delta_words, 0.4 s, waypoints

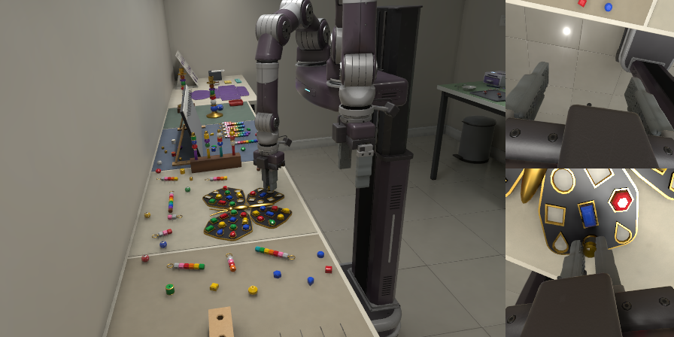R 25 566 1163, 0 100 1, -79 0 62, 16. L 203 359 782, 0 100 0, -14 0 99, 94. Base. Camera 599, -2 40 92, 100 6 0

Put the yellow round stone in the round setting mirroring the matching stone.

R left 1 down 9 away 1 cw 1 close 16 L right 0 tipaway 0 B500500500
